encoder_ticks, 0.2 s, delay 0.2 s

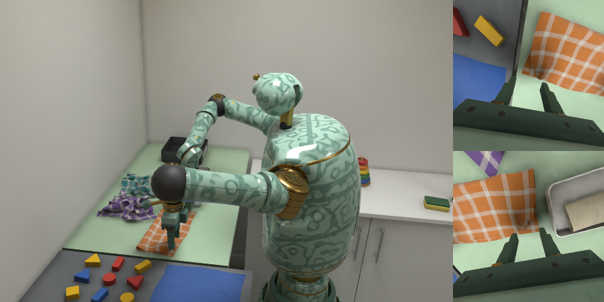R joints 113 28 -114 114 -113 82 60, 442 -100 53, 0 0 -100, 0 -100 0, 44. L joints 122 31 -125 118 -106 72 62, 440 135 57, 0 0 -100, 1 -100 0, 50. Torso joints 228. Base. Camera 128 1188 857, 13 -91 -40, -99 -15 3
3332,2366,754,3346,763,2981,2735,44,3440,2399,630,3391,844,2863,2750,50,228,0,0,2048

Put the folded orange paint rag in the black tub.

3319,2283,779,3255,783,2996,2736,47,3497,2452,602,3436,866,2864,2719,47,227,0,0,2048
